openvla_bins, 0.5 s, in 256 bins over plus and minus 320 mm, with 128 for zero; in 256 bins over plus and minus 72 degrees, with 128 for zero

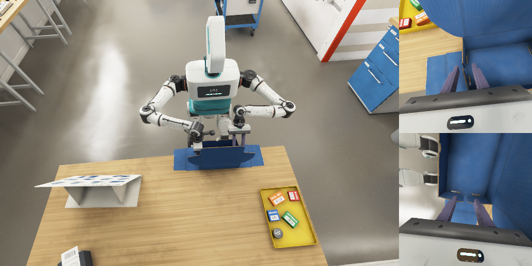R -8 119 1201, 2 55 84, 5 84 -55, 54. L 247 109 1231, 5 93 36, -100 6 -1, 40. Base. Camera 1960, -2 -54 -84

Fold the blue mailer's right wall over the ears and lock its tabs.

128 128 128 128 128 128 107 128 142 134 128 128 128 80 128 128 128
